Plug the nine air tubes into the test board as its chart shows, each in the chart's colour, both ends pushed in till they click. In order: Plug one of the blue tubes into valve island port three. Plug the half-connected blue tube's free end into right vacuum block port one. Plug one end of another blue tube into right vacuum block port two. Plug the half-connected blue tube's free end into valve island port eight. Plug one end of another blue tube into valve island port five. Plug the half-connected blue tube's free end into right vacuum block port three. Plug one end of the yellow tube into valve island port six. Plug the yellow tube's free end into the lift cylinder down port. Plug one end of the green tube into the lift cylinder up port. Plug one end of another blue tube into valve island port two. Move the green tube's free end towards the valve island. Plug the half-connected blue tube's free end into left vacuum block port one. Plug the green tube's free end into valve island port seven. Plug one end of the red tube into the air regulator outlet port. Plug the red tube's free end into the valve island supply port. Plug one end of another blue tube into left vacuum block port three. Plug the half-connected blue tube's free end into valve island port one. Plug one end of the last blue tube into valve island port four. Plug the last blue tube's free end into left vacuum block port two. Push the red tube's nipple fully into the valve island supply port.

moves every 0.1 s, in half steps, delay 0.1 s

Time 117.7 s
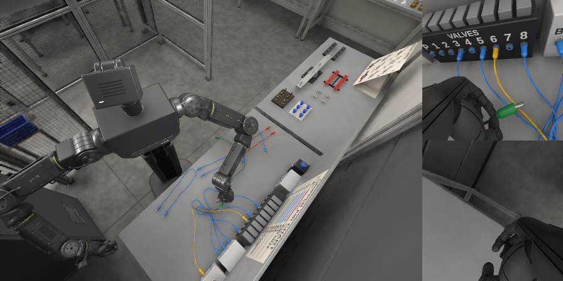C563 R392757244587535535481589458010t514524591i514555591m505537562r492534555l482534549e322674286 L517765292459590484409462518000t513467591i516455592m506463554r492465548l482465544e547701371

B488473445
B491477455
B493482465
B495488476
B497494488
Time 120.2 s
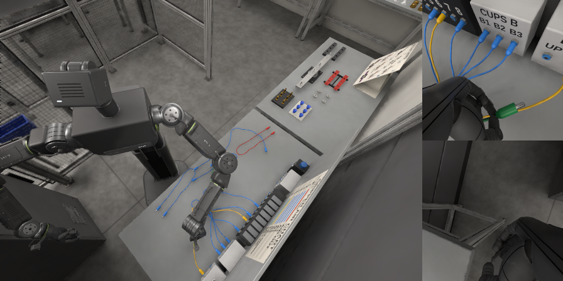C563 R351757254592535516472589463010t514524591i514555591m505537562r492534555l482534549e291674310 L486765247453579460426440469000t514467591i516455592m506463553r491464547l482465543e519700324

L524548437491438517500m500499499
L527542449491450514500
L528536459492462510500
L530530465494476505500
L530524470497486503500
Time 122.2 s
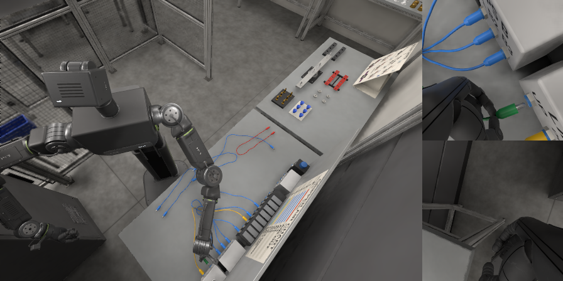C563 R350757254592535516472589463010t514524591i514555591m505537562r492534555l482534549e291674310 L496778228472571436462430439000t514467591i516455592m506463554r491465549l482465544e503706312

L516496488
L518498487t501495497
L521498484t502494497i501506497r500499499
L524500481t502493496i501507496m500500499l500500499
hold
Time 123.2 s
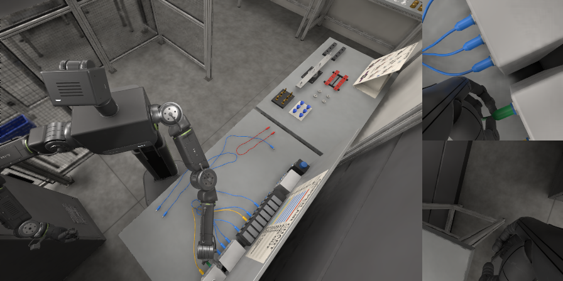C563 R350757254592535516472589463010t514524591i514555591m505537562r492534555l482534549e291674310 L500778224472572436464430438000t509466589i517454592m506462553r491464547l481465543e498704307

L504498499t507494497i502509495m500500501
L500498503t506501500i501502498m500501504r500501503l501500501
L498496507t504508502i498494499m500502507l501502505
L498494510t504510501i497492499m500500505r500502506l500501504
L500486521t504510501i498492499m499500505r500501505l500501503e533498521
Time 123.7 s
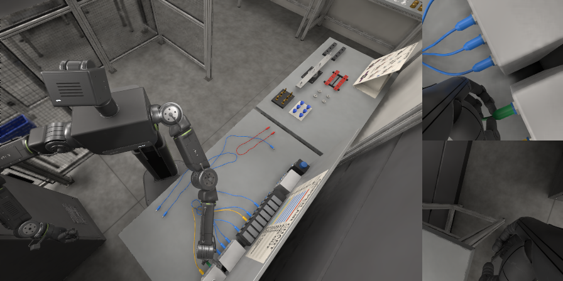C563 R350757254592535516472589463010t514524591i514555591m505537562r492534555l482534549e291674310 L499777224473571436464430438000t511468590i517452592m506463557r492465550l482466545e499704308

L504474534t502505500i499495500m499500504e551496535
L519456548499504499500i499498500r500500502l500500501e571490552
L538444560496506498500m500500501l500500501e583486565
L563442570493510495500i500501500r500500501l500500501e591480580
L585446579492514494500t499500500l501500501e592474592
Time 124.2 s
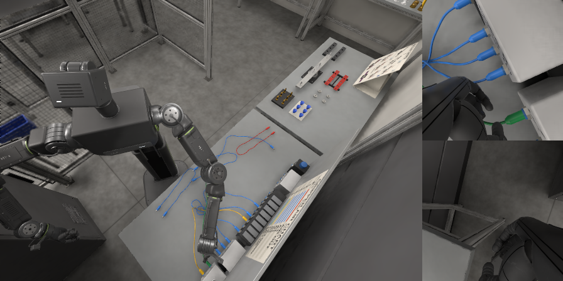C563 R350757254592535516472589463010t514524591i514555591m505537562r492534555l482534549e291674310 L502772230473571435462430439011t515477590i514444591m505463562r492466555l482467548e510703316

L599456588492516494500l501500501e587470599
L606464596493518493500e580466603
L607474600495518491500l500500501e570462604
L607480603496518490500e562458601
L605482604498516489500
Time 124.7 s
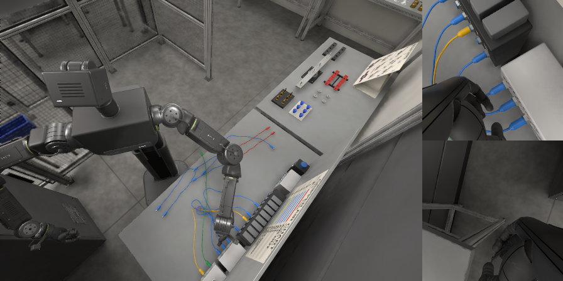C563 R351757254592535516472589463010t514524591i514555591m505537562r492534555l482534549e291674310 L520763248469569435453429447010t514477590i515445591m505463562r492466555l482467549e528697336

L604486606499516487500
L602488604502516485500
L602490604505516482500
L601492606508514479500
L599494607510512478500
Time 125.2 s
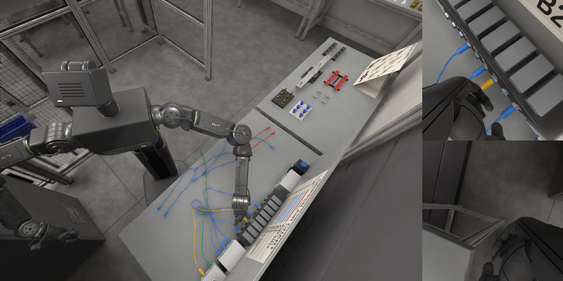C563 R351757254592535516472589463010t514524591i514555591m505537562r492534555l482534549e291674310 L542760269469572438440435454010t514477590i515445591m505463562r492466555l482467550e537688356

L598496608513512475500
L596498610514512474500
L594498609517510471500
L592500611519510467500
L589502611519508464500
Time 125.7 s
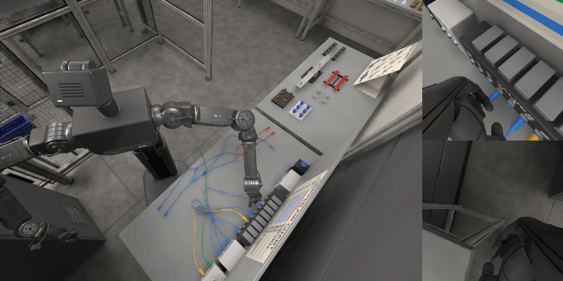C563 R351757254592535516472589463010t514524591i514555591m505537562r492534555l482534549e291674310 L562760291477582447426450455010t514477590i515445591m505463562r492466555l482467550e540678369

L586504613519506461500
L582508615520506460500
L578512619521506457500
L566518621522504456500
L551524619521504457500
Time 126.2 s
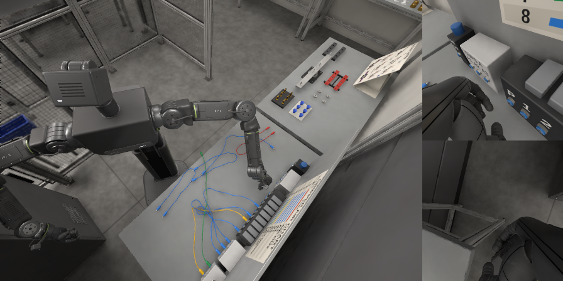C563 R351757254592535516472589463010t514524591i514555591m505537562r492534555l482534549e291674310 L581762314498591459414478454010t514477590i515445591m505463562r492466555l482467550e540671376

L531520585514502468500
L515510549
hold
hold
hold
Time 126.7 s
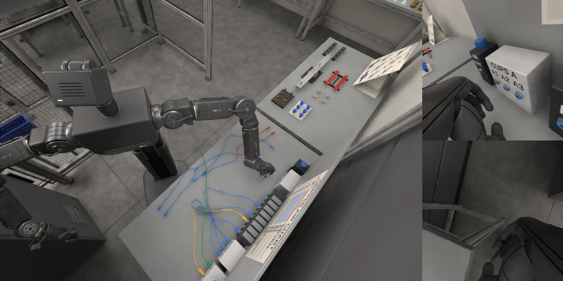C563 R351757254592536516472589463010t514524591i514555591m505537562r492534555l482534549e291674310 L588765330516593468411500454010t514477590i515445591m505463562r492466555l482467550e539669379

hold
hold
hold
L499500501
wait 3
B499502505
B497509518
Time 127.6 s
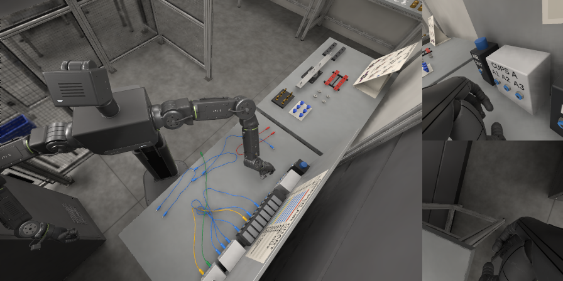C563 R351757254592536516472589463010t514524591i514555591m505537562r492534555l482534549e291674310 L588765330517593468411500454010t514477590i515445591m505463562r492466555l482467550e539669379

B494518535
B490525550
B488529559
B488529560
B490526554
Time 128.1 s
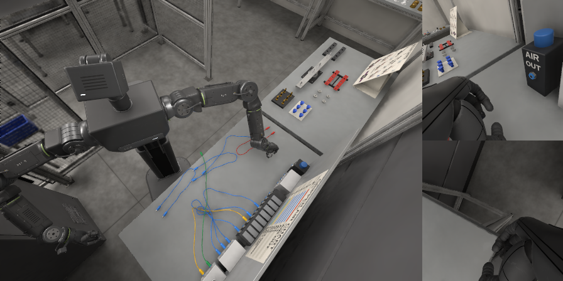C563 R380757254588536531479589459010t514524591i514555591m505537562r492534555l482534549e308674301 L602766368521593471420500440010t514477590i515445591m505463562r492466555l482467550e545669404

B492520541
B496511523
hold
hold
hold
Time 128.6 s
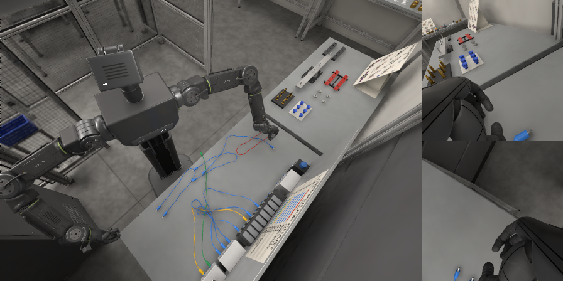C563 R397757256585536539483589457010t514524591i514555591m505537562r492534555l482534549e325674294 L607765392524593473426500432010t514477590i515445591m505463562r492466555l482467550e546669426

hold
hold
hold
hold
hold
